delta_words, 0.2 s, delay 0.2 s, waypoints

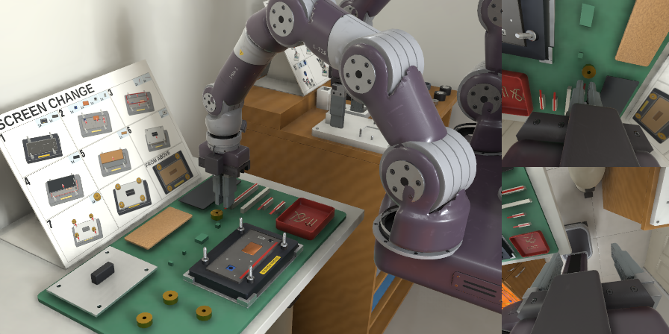R 216 506 1210, 0 100 0, 54 0 84, 94. L -50 638 1066, 0 100 -1, -85 0 53, 10. Base. Camera 682, 0 47 88, 100 -1 0

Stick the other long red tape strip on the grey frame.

R right 0 L down 18 away 2 tipaway 0 B500500500
